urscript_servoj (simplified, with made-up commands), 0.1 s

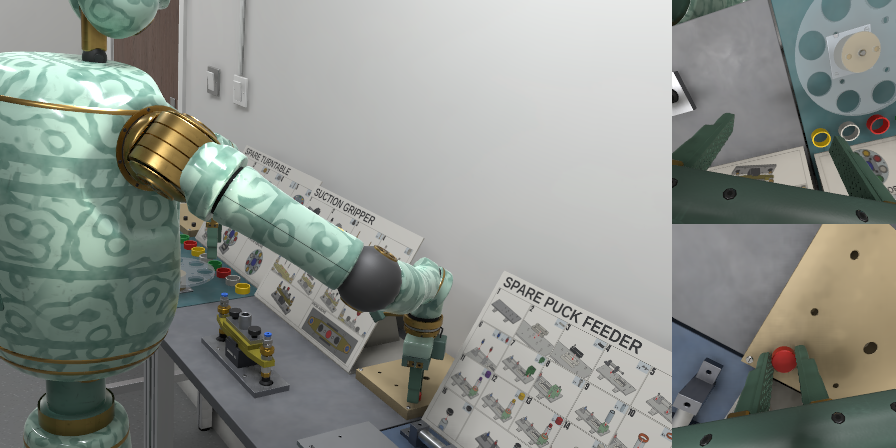R joints 53 46 -70 75 91 -87 109, 484 -340 35, 0 0 -100, 82 57 0, 24. L joints 96 46 -118 105 105 -76 42, 436 242 147, 0 0 -100, 63 78 0, 100. Torso joints 407. Base. Camera -519 -1181 741, 65 70 -30, 75 -66 7
right: servoj([0.9299, 0.7970, -1.2262, 1.3112, 1.5877, -1.5115, 1.8938])
right: rq_move(199)
left: servoj([1.6788, 0.8105, -2.0553, 1.8365, 1.8362, -1.3237, 0.7398])
left: rq_move(23)
set_torso([0.407])
set_base([0.000, 0.000, 0.0000])

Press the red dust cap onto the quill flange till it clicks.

right: servoj([0.9303, 0.7978, -1.2259, 1.3126, 1.5870, -1.5108, 1.8943])
right: rq_move(212)
